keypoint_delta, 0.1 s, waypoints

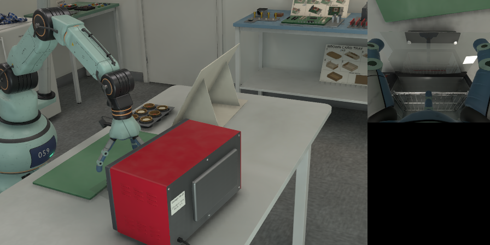R -198 669 1269, 5 100 -3, 90 -3 43, 142, tips 0 -95 138, 83 48 138, -82 47 139. Base. Camera 1520, -2 40 92, 100 5 0

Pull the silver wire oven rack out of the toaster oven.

R533502477502501498502499498i500500500m500500500 B500500500
